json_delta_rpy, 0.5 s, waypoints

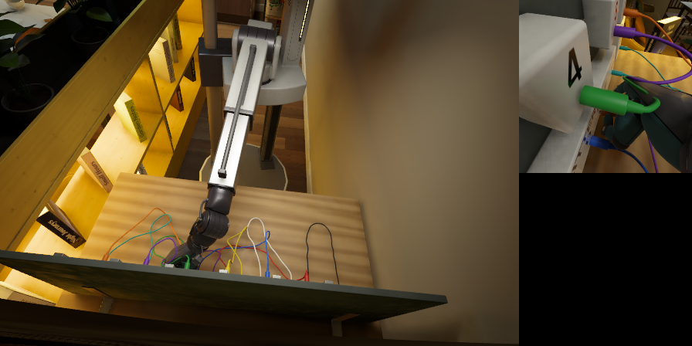R 799 -295 50, 55 1 -84, -26 -95 -18, 0, tips 10 39 104, 20 56 102, 7 32 70, -8 29 64, -17 31 56. Base. Camera 1011 -160 899, -57 15 -81, 12 99 9

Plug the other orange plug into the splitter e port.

{"arm": {"position": {"x": 0.2, "y": 1.9, "z": -1.8}, "rotation": {"roll": 0.6, "pitch": 0.1, "yaw": 0.6}, "thumb": {"thumb_x": 11.2, "thumb_y": 25.0, "thumb_z": -21.6}, "index": {"index_x": 6.0, "index_y": -23.0, "index_z": -20.0}, "middle": {"middle_x": 0.0, "middle_y": 0.2, "middle_z": -0.4}, "ring": {"ring_x": -0.4, "ring_y": -0.6, "ring_z": -1.0}, "little": {"little_x": 0.7, "little_y": 0.0, "little_z": -0.1}}, "base": {"forward": 0.2, "left": 0.0, "turn_left": 0.0}}
